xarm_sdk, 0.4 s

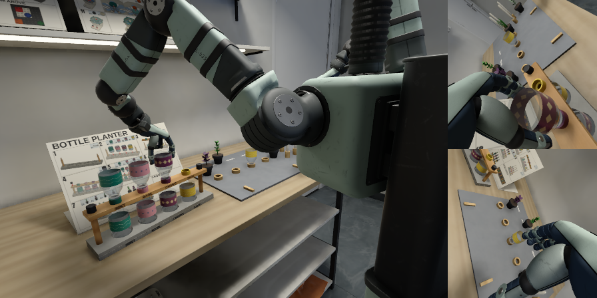R 389 -235 1133, 1 0 -100, 64 76 0, 81, tips 13 -10 103, 18 89 104, 3 90 105, -11 90 102. L 430 378 1001, 1 1 -100, -50 87 0, 62, tips 12 -1 105, 20 -76 106, 5 -76 106, -8 -31 53. Base. Camera -284 471 1218, 88 -38 -28, -41 -91 -5
right.set_servo_cartesian([388.7, -234.6, 1132.7, 179.7, 0.3, 139.8])
right.set_gripper_position(850)
right.move_thumb(12.5, -10.4, 103.3)
right.move_index(17.7, 89.0, 104.3)
right.move_middle(3.3, 89.6, 105.3)
right.move_ring(-10.5, 89.9, 102.2)
left.set_servo_cartesian([430.3, 378.4, 1001.0, 179.8, 0.6, -149.9])
left.set_gripper_position(654)
left.move_thumb(11.9, -1.5, 104.7)
left.move_index(19.6, -76.0, 105.5)
left.move_middle(4.8, -76.1, 105.9)
left.move_ring(-8.0, -31.2, 53.3)
base.move(0.0, 0.0, 0.0)

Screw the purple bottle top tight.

right.set_servo_cartesian([387.9, -235.2, 1132.8, 179.6, 0.2, 139.8])
left.set_servo_cartesian([430.2, 378.4, 1002.1, 180.0, 0.9, -100.5])
left.set_gripper_position(701)
left.move_thumb(12.4, 0.5, 104.6)
left.move_index(19.6, -79.0, 105.4)
left.move_middle(4.9, -78.7, 105.9)
left.move_ring(-8.0, -33.2, 55.2)
base.move(0.0, -0.1, 0.0)
